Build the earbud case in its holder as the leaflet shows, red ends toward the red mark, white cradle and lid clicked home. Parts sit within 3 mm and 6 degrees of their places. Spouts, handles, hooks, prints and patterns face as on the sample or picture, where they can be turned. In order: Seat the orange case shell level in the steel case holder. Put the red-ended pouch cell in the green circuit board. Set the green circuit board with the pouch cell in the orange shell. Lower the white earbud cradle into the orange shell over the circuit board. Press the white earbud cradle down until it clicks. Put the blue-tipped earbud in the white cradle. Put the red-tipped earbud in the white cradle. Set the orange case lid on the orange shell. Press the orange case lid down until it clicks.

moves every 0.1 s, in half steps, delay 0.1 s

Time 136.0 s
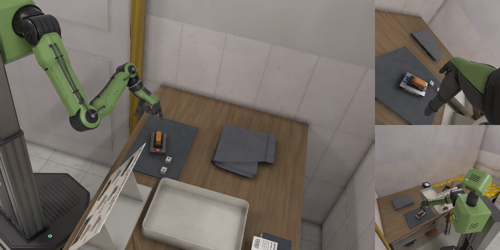C543 R486783567500598479599496484072t515488623i515605624m507544574r490540566e430747514

hold
hold
hold
hold
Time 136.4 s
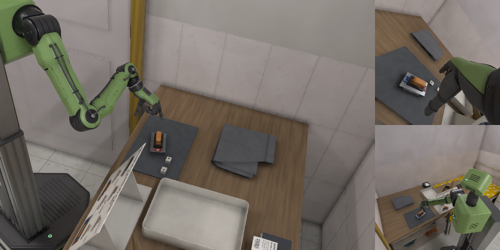C543 R486783567500598479599496484072t515488623i515606624m507544574r490540566e430747514

hold
hold
hold
hold
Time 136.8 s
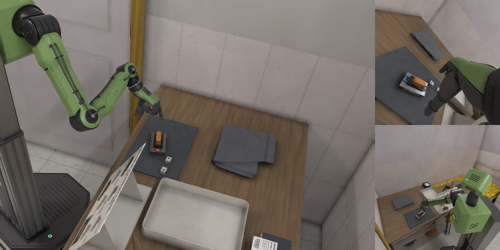C543 R486783567500598479599496484072t515488623i515606624m507544574r490540566e430747514

done
